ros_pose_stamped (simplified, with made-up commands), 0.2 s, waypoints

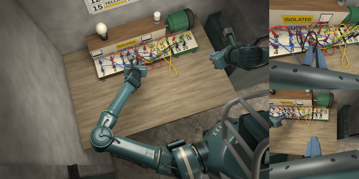R 400 -41 1260, 53 8 -84, 26 -96 8, 0. L 591 234 1006, 69 -30 -66, -38 -92 2, 11. Base. Camera 80 329 2051, 34 -3 -94, -30 -95 -8
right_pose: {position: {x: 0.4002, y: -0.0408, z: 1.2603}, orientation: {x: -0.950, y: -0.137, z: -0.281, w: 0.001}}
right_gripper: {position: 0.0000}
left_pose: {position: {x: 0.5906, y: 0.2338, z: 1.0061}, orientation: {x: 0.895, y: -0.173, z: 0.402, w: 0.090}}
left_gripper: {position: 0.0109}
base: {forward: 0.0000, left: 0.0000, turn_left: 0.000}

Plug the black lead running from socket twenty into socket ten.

right_pose: {position: {x: 0.4005, y: -0.0409, z: 1.2599}, orientation: {x: -0.950, y: -0.137, z: -0.281, w: 0.001}}
left_pose: {position: {x: 0.6060, y: 0.2320, z: 1.0062}, orientation: {x: 0.890, y: -0.173, z: 0.413, w: 0.084}}
left_gripper: {position: 0.0000}
base: {forward: -0.0001, left: 0.0001, turn_left: 0.000}
